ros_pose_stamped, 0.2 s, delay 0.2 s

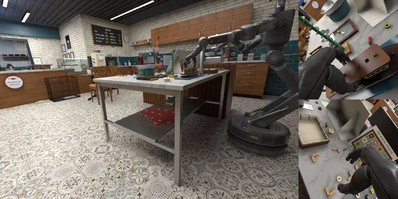R 469 -132 1012, 0 0 -100, 82 57 0, 65, tips 15 6 124, 24 87 125, 6 87 126, -10 40 66, -22 39 59. L 524 635 884, 1 -1 -100, -100 -2 -1, 53, tips 15 -11 125, 23 -79 125, 6 -79 125, -10 -43 56, -22 -42 51. Base. Camera 45 1743 934, 63 -73 -27, -76 -65 -4
right_pose: {position: {x: 0.4694, y: -0.1317, z: 1.0120}, orientation: {x: -0.461, y: -0.887, z: 0.000, w: 0.001}}
right_gripper: {position: 0.0655}
right_thumb: {thumb_x: 0.0152, thumb_y: 0.0064, thumb_z: 0.1243}
right_index: {index_x: 0.0240, index_y: 0.0868, index_z: 0.1253}
right_middle: {middle_x: 0.0062, middle_y: 0.0869, middle_z: 0.1256}
right_ring: {ring_x: -0.0101, ring_y: 0.0402, ring_z: 0.0658}
right_little: {little_x: -0.0215, little_y: 0.0386, little_z: 0.0590}
left_pose: {position: {x: 0.5238, y: 0.6345, z: 0.8840}, orientation: {x: -0.714, y: 0.701, z: -0.008, w: 0.000}}
left_gripper: {position: 0.0532}
left_thumb: {thumb_x: 0.0153, thumb_y: -0.0110, thumb_z: 0.1245}
left_index: {index_x: 0.0233, index_y: -0.0792, index_z: 0.1252}
left_middle: {middle_x: 0.0059, middle_y: -0.0791, middle_z: 0.1254}
left_ring: {ring_x: -0.0103, ring_y: -0.0428, ring_z: 0.0556}
left_little: {little_x: -0.0222, little_y: -0.0420, little_z: 0.0509}
base: {forward: 0.0000, left: 0.0000, turn_left: 0.000}

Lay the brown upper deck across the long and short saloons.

right_pose: {position: {x: 0.4695, y: -0.1316, z: 1.0122}, orientation: {x: -0.461, y: -0.887, z: -0.001, w: 0.001}}
right_gripper: {position: 0.0654}
right_thumb: {thumb_x: 0.0152, thumb_y: 0.0067, thumb_z: 0.1243}
right_index: {index_x: 0.0240, index_y: 0.0870, index_z: 0.1253}
right_middle: {middle_x: 0.0062, middle_y: 0.0871, middle_z: 0.1256}
right_ring: {ring_x: -0.0102, ring_y: 0.0402, ring_z: 0.0659}
right_little: {little_x: -0.0208, little_y: 0.0389, little_z: 0.0583}
left_pose: {position: {x: 0.5237, y: 0.6346, z: 0.8812}, orientation: {x: -0.713, y: 0.701, z: -0.008, w: 0.001}}
left_gripper: {position: 0.0385}
left_thumb: {thumb_x: 0.0151, thumb_y: -0.0229, thumb_z: 0.1236}
left_index: {index_x: 0.0228, index_y: -0.0737, index_z: 0.1245}
left_middle: {middle_x: 0.0066, middle_y: -0.0728, middle_z: 0.1241}
left_ring: {ring_x: -0.0106, ring_y: -0.0422, ring_z: 0.0561}
left_little: {little_x: -0.0218, little_y: -0.0421, little_z: 0.0510}
base: {forward: -0.0001, left: 0.0001, turn_left: 0.000}
